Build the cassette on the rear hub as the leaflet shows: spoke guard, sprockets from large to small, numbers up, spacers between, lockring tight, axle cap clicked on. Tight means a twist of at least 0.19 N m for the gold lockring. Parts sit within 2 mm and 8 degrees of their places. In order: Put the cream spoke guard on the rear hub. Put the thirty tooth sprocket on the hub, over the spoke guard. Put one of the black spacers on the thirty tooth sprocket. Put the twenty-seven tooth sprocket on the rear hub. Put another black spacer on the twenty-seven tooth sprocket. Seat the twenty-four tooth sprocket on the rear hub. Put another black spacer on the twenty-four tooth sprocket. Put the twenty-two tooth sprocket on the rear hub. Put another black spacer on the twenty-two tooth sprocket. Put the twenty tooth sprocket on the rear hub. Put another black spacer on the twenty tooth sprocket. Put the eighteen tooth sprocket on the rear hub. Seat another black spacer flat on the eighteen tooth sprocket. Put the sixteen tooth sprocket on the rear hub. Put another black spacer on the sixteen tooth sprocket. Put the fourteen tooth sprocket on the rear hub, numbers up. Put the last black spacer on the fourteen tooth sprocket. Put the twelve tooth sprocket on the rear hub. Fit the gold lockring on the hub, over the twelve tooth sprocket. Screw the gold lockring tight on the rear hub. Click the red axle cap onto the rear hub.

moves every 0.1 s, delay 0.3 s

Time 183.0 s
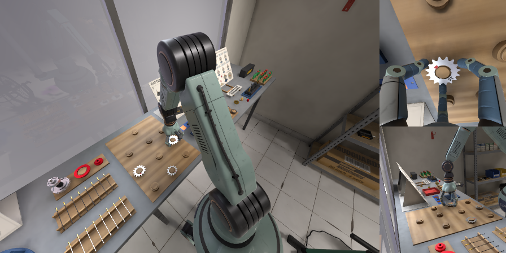C548 R473663369500600500401500486066t500460647i536521647m464521646e498530323

R500498500
hold
hold
hold
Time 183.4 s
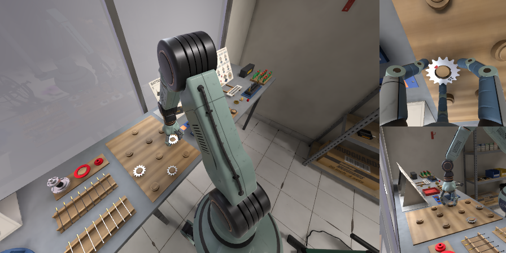C548 R473662369500600500401500486066t500460647i535521647m464521646e498530323

R500489500
R501476500500501500500
R502462501500505500500
R503452501500508500500
R505446502500511500500
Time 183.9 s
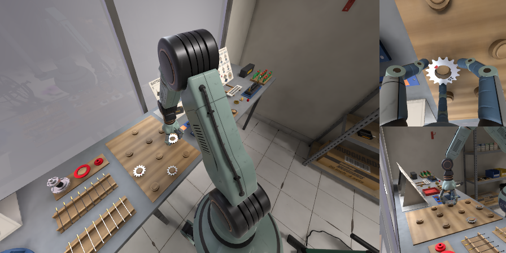C548 R474659369500600500401500486066t500460647i535521647m464521646e499529322

R507447503500513500500
R516452507500514500500
R526460510499514499500
R536470515499514499500
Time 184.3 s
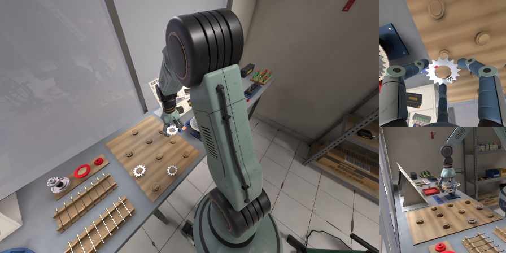C548 R475638370499600501400499500066t500460647i535521647m464521646e505520312

R544481518499514499500
R549491520500514500500
R550497520500514500500
R548501519500512499500
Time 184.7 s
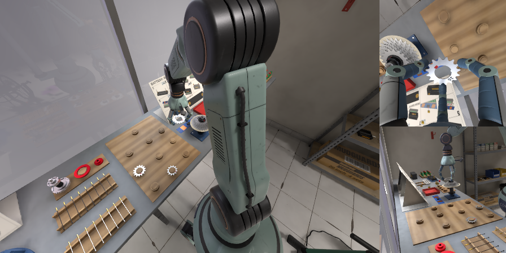C548 R488622375500600500402500521066t500460647i535521647m464521646e513515305

R544504518500510499500
R534508514500508499500
R522512509500505499500
R511517505
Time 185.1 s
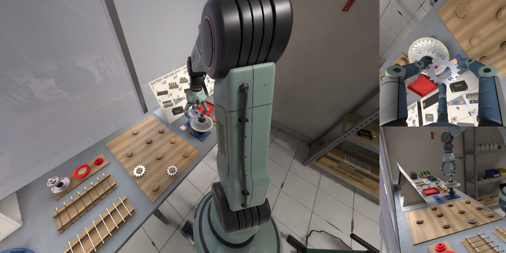C548 R509621383499600500408499540066t500460647i535521647m464521646e518515307

R504521502i497497499m504499499
R500521500
R499518499
R500510500
